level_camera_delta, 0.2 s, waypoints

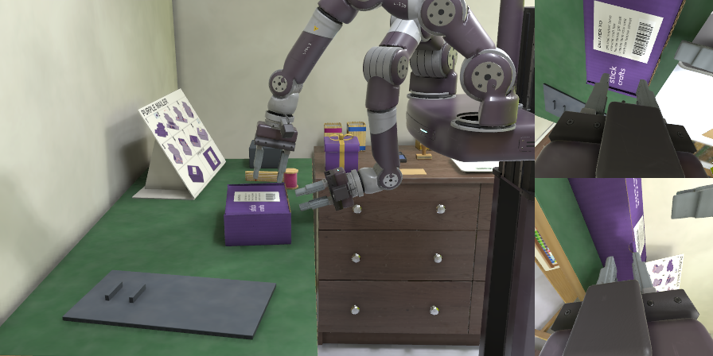R 77 494 1440, -96 27 -3, -27 -96 0, 29. L -8 409 1379, -21 98 -1, 98 21 4, 47. Base. Camera 561, -1 29 96, 100 2 0

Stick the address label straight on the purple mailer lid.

R510474517500500491531 L492478453500500499523 B500500500
